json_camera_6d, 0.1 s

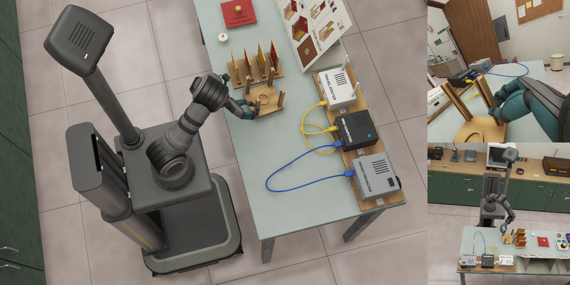R 151 -124 1783, 86 -10 50, 30 89 -34, 8, tips 12 28 104, 19 48 105, 6 49 105. Base. Camera 1705, -8 -36 -93
{"arm": {"position": [0.151, -0.124, 1.783], "rotation": [0.414, -0.440, -0.797, 0.299, 0.892, -0.338], "gripper": 0.008, "thumb": [0.012, 0.028, 0.104], "index": [0.019, 0.048, 0.105], "middle": [0.006, 0.049, 0.105]}, "base": [0.000, 0.000, 0.000]}

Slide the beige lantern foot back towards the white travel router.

{"arm": {"position": [0.189, -0.130, 1.782], "rotation": [0.414, -0.437, -0.798, 0.290, 0.895, -0.339], "gripper": 0.000, "thumb": [0.016, 0.053, 0.093], "index": [0.017, 0.036, 0.100], "middle": [0.005, 0.037, 0.099]}, "base": [0.000, 0.000, 0.000]}
